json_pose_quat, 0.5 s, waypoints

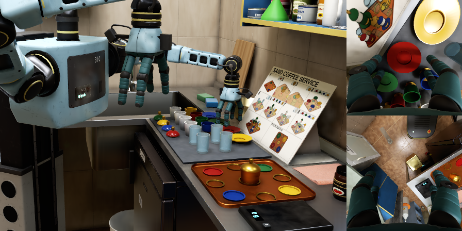R 423 -265 335, 0 0 -100, 0 100 0, 112, tips 19 -66 131, 19 66 131, -19 66 131, -19 -66 131. L 410 560 65, 0 0 -100, -28 -96 0, 90, tips 19 53 132, 19 -53 132, -19 -53 131, -19 53 132. Base. Camera 786 -1048 526, -34 90 -27, 93 37 3
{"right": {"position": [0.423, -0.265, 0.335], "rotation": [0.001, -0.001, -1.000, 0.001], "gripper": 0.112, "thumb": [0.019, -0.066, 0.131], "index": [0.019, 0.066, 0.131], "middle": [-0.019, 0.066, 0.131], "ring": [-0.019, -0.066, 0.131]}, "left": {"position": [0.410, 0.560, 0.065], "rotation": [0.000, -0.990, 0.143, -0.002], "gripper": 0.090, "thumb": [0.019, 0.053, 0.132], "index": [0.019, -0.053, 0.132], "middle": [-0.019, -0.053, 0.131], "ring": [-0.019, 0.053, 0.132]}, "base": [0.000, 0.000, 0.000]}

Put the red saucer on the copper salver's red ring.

{"right": {"position": [0.423, -0.265, 0.334], "rotation": [0.001, -0.001, -1.000, 0.000]}, "left": {"position": [0.410, 0.560, 0.029], "thumb": [0.019, 0.053, 0.131], "index": [0.019, -0.054, 0.131], "ring": [-0.019, 0.053, 0.131]}}
